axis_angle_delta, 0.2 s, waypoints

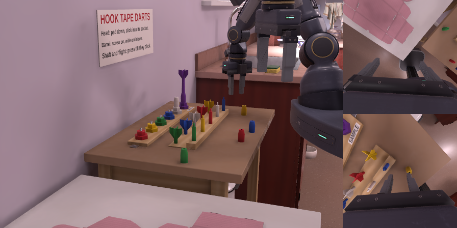R 245 -470 939, 1 0 -100, -97 -23 -1, 37. L 430 270 1140, 0 0 -100, 0 -100 0, 110. Camera 781 1034 1266, -17 -95 -26, -98 18 0

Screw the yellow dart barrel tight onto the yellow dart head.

right position: -2.8 0.3 -3.1; rotation: -0.01 0.04 1.00 19.0
left position: 0.1 0.0 0.0
